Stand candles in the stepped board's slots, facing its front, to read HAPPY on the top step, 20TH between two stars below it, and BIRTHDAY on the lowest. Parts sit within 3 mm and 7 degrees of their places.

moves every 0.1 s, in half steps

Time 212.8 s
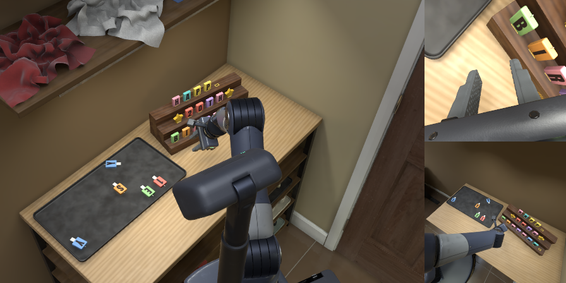C548 R490847547456586526472459587037e527735476

R416502407510440470500
R419502409512442472500
R418502408513440475500
R419502411514440477500
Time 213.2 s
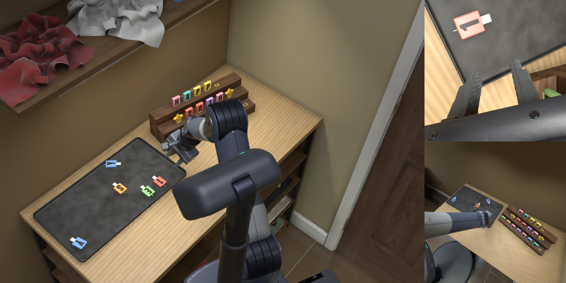C548 R472848527465592516430462561037e514730468

R419502411514438477500
R420502413515438480500
R420504413517438482500
R420504413517438482500
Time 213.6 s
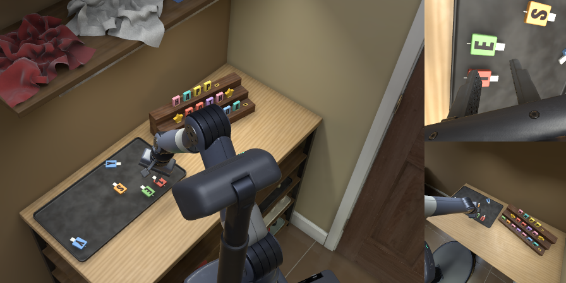C548 R454849509473595513406471517037e502728459

R420506413519436483500
R419506415517436487500
R420506413518438489500
R420508413518438489500
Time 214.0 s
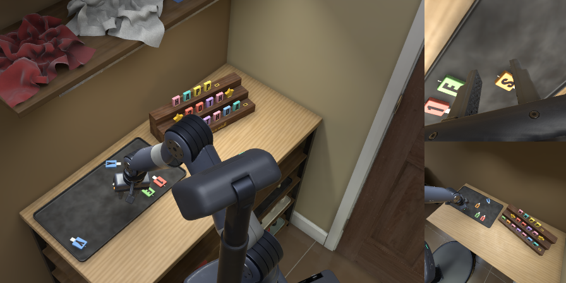C548 R436851490476596515407482467037e490728449

R420508413520440492500
R416510412520438492500
R417512410519440494500
R420514413518444496500
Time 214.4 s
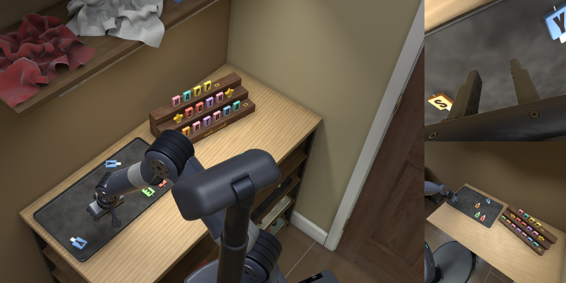C548 R417854471475595518431495428037e479730438

R426514421515454499500
R434518428508466501500
R448518444504478501500
R462518457501488503500
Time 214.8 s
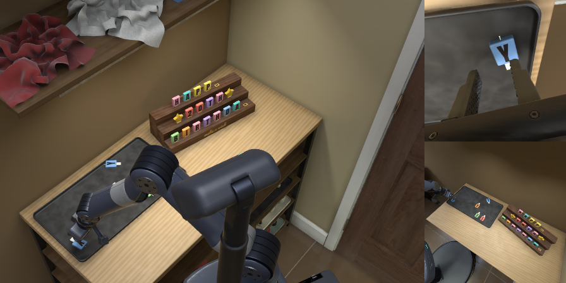C548 R403858457471594518450501414037e471736430

R478516473499494502500
R491512489
R499506497
hold
